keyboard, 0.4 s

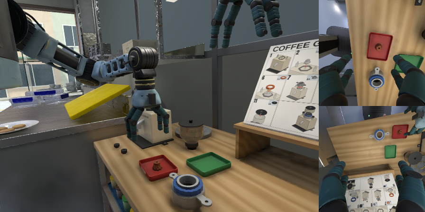R 175 -65 400, 0 100 0, -36 0 93, 112, tips 19 -66 131, 19 66 131, -19 66 131, -19 -66 131. L -46 178 536, -1 100 1, 86 0 51, 92, tips 19 54 131, 19 -54 131, -19 -54 131, -19 54 131. Base. Camera 324, -1 18 98, 100 6 0

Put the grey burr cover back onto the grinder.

R> s1 L> d70 f36 s80 x1
